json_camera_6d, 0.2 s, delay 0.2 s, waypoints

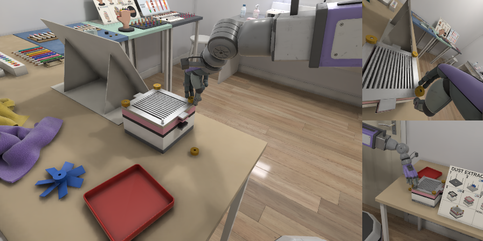R 34 -70 677, -5 82 57, -34 -55 76, 32, tips 15 24 122, 23 70 123, 6 71 123, -8 32 78, -18 32 70. Base. Camera 1216, 5 -81 -58
{"arm": {"position": [0.034, -0.070, 0.677], "rotation": [-0.938, 0.161, -0.307, -0.344, -0.551, 0.761], "gripper": 0.032, "thumb": [0.015, 0.024, 0.122], "index": [0.023, 0.070, 0.123], "middle": [0.006, 0.071, 0.123], "ring": [-0.008, 0.032, 0.078], "little": [-0.018, 0.032, 0.070]}, "base": [0.000, 0.000, 0.000]}

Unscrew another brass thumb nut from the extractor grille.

{"arm": {"position": [0.034, -0.071, 0.679], "rotation": [-0.862, -0.327, 0.387, 0.505, -0.483, 0.716], "gripper": 0.031, "thumb": [0.015, 0.024, 0.122], "index": [0.023, 0.070, 0.123], "middle": [0.005, 0.070, 0.123], "ring": [-0.008, 0.031, 0.077], "little": [-0.018, 0.032, 0.071]}, "base": [0.000, 0.000, 0.000]}
